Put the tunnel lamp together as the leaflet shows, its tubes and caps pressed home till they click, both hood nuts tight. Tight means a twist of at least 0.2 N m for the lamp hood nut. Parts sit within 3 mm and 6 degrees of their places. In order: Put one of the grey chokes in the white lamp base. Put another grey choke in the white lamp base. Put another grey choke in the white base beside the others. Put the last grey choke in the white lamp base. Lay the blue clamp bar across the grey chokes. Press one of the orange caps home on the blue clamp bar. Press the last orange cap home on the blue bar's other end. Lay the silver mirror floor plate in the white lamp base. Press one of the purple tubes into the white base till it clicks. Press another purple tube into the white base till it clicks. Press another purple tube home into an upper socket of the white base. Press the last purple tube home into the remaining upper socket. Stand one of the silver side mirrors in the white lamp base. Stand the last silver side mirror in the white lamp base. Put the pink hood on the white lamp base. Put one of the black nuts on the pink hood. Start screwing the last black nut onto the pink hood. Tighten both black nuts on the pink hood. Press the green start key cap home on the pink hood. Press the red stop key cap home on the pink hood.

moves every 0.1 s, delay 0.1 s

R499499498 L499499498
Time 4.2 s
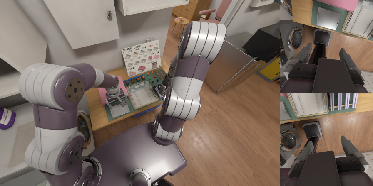C558 R549651349501600500589499546094e537539308 L465657325500600499589501546094e456547281

B502497500
B506488498
B512477497
R503501503 L503500503 B518466495
B523456494
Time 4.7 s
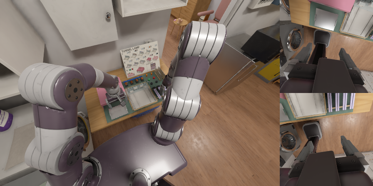C558 R549651350501600501589499546094e538539309 L466657326500600500589500546094e456547281

B527448493
B529445493
B529444492
B529444492
B527447493
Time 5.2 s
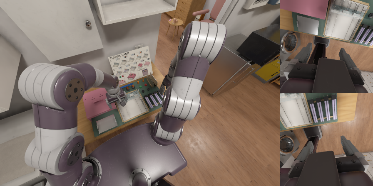C558 R549651349500600500589500546094e535539305 L465657325499600499589501546094e453547277

B524454494
B520462495
B514473496
L497499496 B508484498
hold
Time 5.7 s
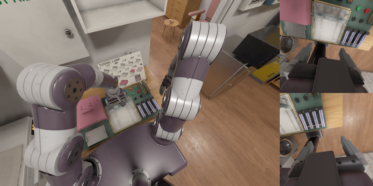C558 R548652347500600499589500546094e535539305 L464657324499600499589501546094e453546277

hold
hold
hold
hold
hold
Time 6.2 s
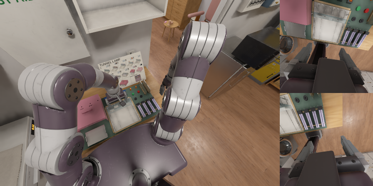C558 R549651349501600500589499546094e538539309 L465657326500600499589501546094e456547282

hold
hold
hold
R499500498 L499500498
R500506499e501507501 L500506499e501507501
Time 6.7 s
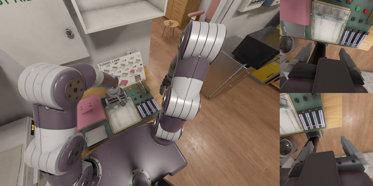C558 R549651349501600500589499546094e537539308 L465657325500600499589501546094e456547281

R500515500e500515500 L501515500e501515500
R500521499e500521501 L500522499e500522501
R499525498e501523503 L499525498e500524502
R499523498e501523502 L499523498e500523502
R499521498e500522501 L499521498e500522501
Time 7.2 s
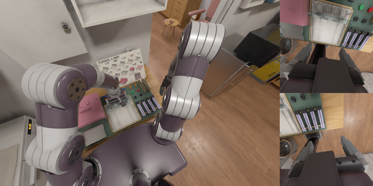C558 R549653349500600500589500546094e537538309 L465659325499600499589501546094e456546281

R500519498e500521500 L499519499e500521500
R500518498e500520499 L499518499e500520499
R500512499e499518495 L500513499e499517496
R499505499
hold
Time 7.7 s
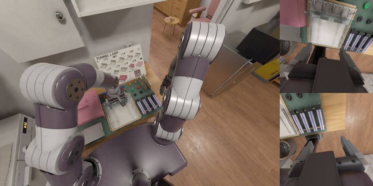C558 R549651349500600500589500546094e537538309 L465657325499600499589501546094e456546281

hold
hold
hold
L494505507
L487510516500500500482
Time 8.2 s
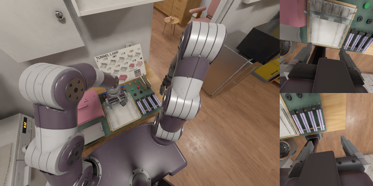C558 R549651349500600500589500546094e537539309 L465657326499600499589501546094e456547281

L481516527
L476520536500500500460
L474522539500500500473
L473524540501500500477
L474526539
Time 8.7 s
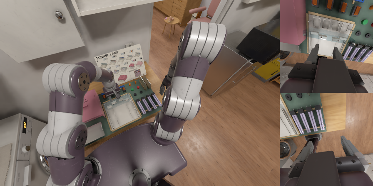C558 R549651349500600500589500546094e537539308 L454667343500600498589501546035e451558294

L475528537
L476531536501501501500
L477533534
L479531531
L482528527
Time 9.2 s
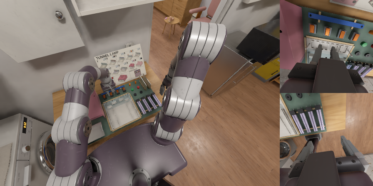C558 R549651349500600500589500546094e537539308 L441684362500600497589502545031e444580308

L487519519
L492511510
L496504504
hold
hold
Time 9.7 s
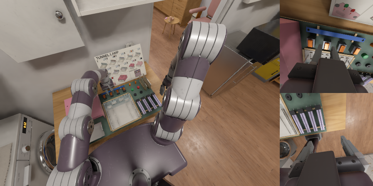C558 R549651348500600500589500546094e537539308 L436691370499600498589501545031e441595313

hold
hold
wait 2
L499498498
hold
hold
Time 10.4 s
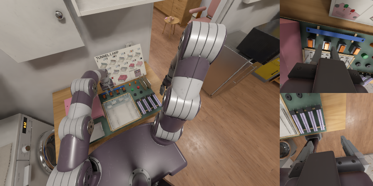C558 R549651349501600500589500546094e537539308 L436691370499600499589501545031e440595313

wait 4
L500506499
L500512499
L500512499500500499500
L500508499
L500504499
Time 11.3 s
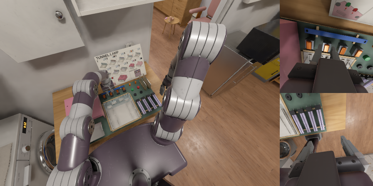C558 R549651349501600500589500546094e537539308 L436695370500600498589501545031e440598313

hold
hold
L500499498501500500469
hold
hold
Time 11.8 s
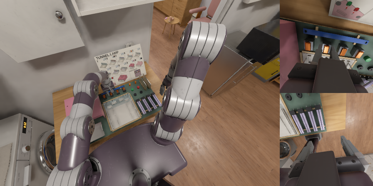C558 R549651349500600500589500546094e537539308 L436696370500600499589501545017e440599313

hold
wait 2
L501492497
L503485493500500500500
L508481482
L513482471
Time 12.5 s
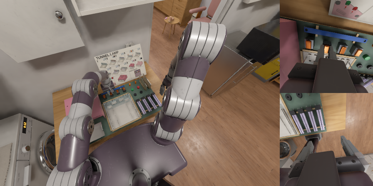C558 R549651348501600500589500546094e538539308 L437694368500600499589500545017e441595312

L515487468
L514494471499500500500
L509499479
L505500488
L502500494
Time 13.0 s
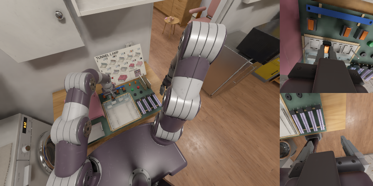C558 R549651349500600500589500546094e537539308 L443689356500600499589501545017e444581308

hold
hold
hold
L500498499
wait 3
L500499497
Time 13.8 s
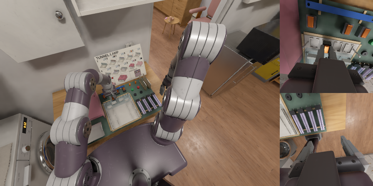C558 R549651349501600500589500546094e537539308 L444689354500600499589501545017e445580308

L501499495
L502500494
L502502494
L502503495
L501504497
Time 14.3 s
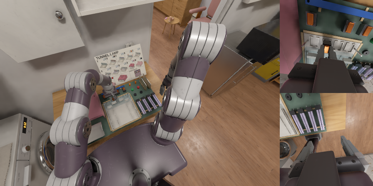C558 R549651349501600500589500546094e537539308 L445690353500600499589501545017e445580307

L500504498
L499504499
L499504499
L499504499
L500504498
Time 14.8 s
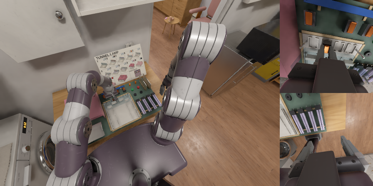C558 R549651349501600500589500546094e537539308 L445693352500600499589501545017e446582308

L500502498
L500500499
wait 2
L499500499500500500510
L499500499500500500507
hold
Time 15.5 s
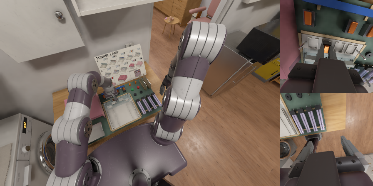C558 R549651349500600500589500546094e537539308 L445694352500600498589501545022e446583309

hold
hold
hold
R490502501 L500487498
R478505505500500500491 L500474498
R465509508 L498460496
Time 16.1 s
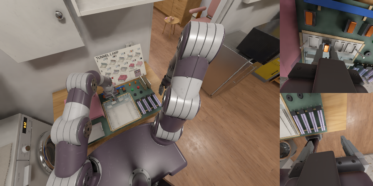C558 R546652349501600500589500546094e537539309 L445691352500600499589501545024e445582308

R455512510500500500491 L494452492
R450513512 L488452483
R449513513500500500482 L482459473
R449514512 L475473463
R449514512501500501491 L470487456
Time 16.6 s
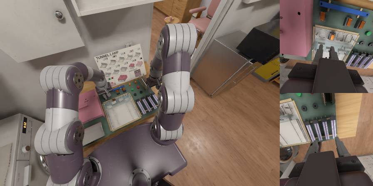C558 R523659356502600499589499546059e526544317 L440669344500600499589500545024e443563298

R448514513 L468495453
R448514513501500501482 L467497452
R448514513 L467498451499500501500
R449514512 L467498452
R450516512 L467498452
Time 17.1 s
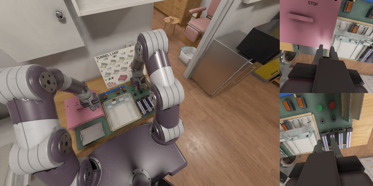C558 R496667364502600500589498546032e511552326 L424667320500600499589500545024e434551284

R451519513 L468498452
R453523512 L470498455
R454525512500500501500 L474499461
R455526512 L482499472499500501500e488495490
R456527512 L489499482
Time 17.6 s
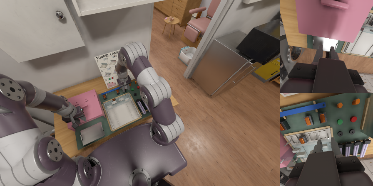C558 R471679371502600499589499546032e495567333 L409666298500600500589500545024e425546272

R459525511 L495499491
R465522509
R475514506
R486509503
R494503502
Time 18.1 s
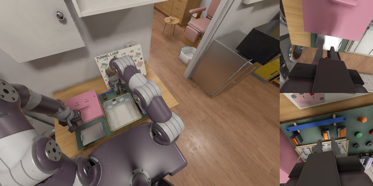C558 R453690376502600499589499546032e483585336 L407666295500600499589501545024e424545270

R499501500
hold
hold
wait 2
R501498499
L502500500
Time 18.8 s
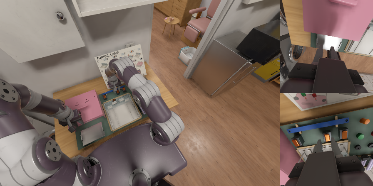C558 R452691376501600500589499546032e482587336 L407666295500600499589501545024e423545271

hold
L501499499
hold
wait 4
R502503504500501501500
R502508508
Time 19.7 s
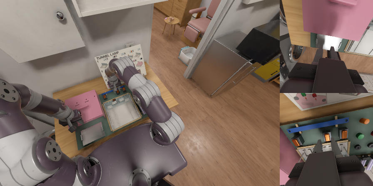C558 R452691376501600500589499546032e482587336 L407667295500600499589501545024e423545271

R502510506
R501509502
R501505499
hold
hold
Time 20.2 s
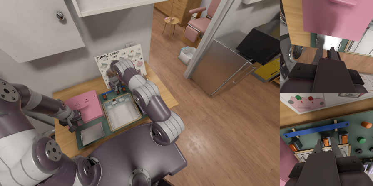C558 R452696378500600499589500545032e483591338 L407667295500600499589501545024e423545270

hold
R501499500501500500469
hold
hold
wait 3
R501492496
